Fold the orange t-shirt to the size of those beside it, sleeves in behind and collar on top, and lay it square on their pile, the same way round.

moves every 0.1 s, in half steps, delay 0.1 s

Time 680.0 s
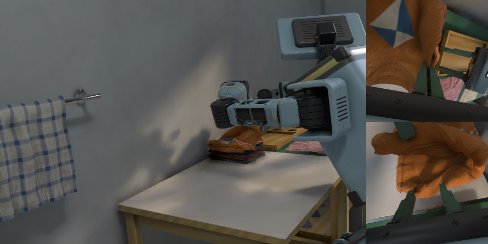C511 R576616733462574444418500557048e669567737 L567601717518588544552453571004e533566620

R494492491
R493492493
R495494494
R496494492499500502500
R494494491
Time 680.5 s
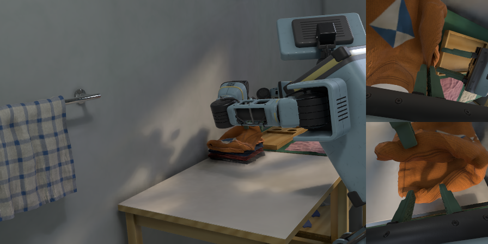C511 R574614731461574444418500557048e668566737 L567601717518588544552453571004e533566620

R494496491
R492498490
R492500490499500502500
R494500491
R494500491497500501500
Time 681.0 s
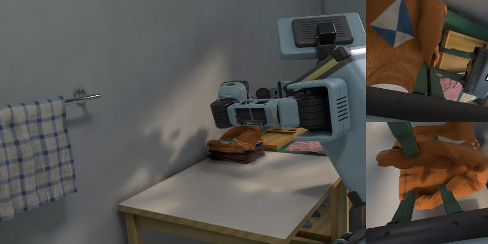C511 R573614729461573444418500557048e668567737 L567601717518588544552453571004e533566620

R492500490497500501500
R492502490
R492502490499500502500
R495502489
R495500489499500502500
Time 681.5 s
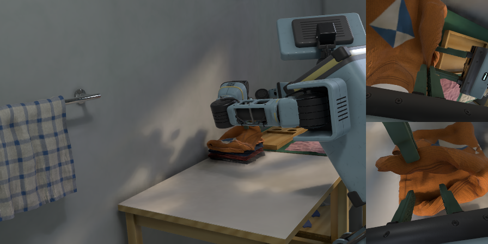C511 R571614726460572443418500557048e667567737 L567601717518588544552453571004e533566620

R494502491497500501500
R492502490e496496499
R492504490499500502500
R494502491
R496504492
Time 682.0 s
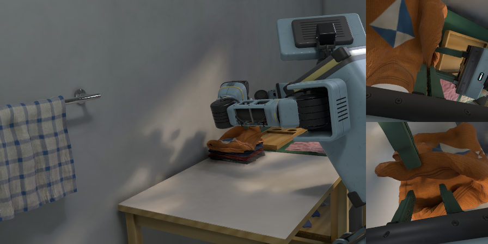C511 R569615723459570442418500557048e666568737 L567601717518588544552453571004e533566620

R496506492
R493508493
R493508493
R495508494497500501500
R496508492
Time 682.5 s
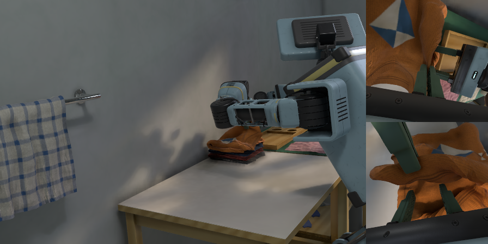C511 R567616721459570442418500557048e665568736 L567601717518588544552453571004e533566620

R496508492
R496506495
hold
R498500499
hold
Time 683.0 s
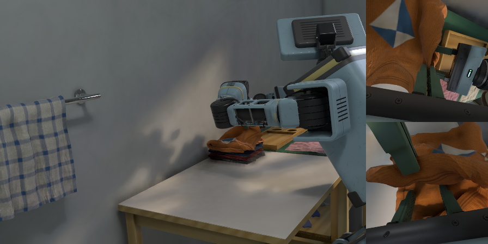C511 R567618720459569441418500557048e664570736 L567601717518588544552453571004e533566620

hold
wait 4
R502496501
R503492502
R504490505
R504490505
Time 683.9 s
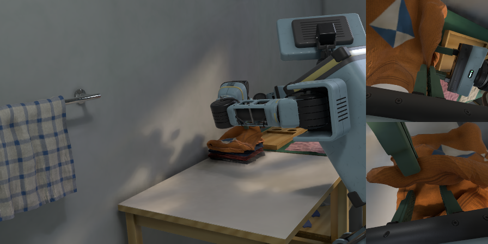C511 R567617720459570441418500557048e664569736 L567601717518588544552453571004e533566620

R504490505
R504490505
R503490507503500499500
R504492508
R505494506
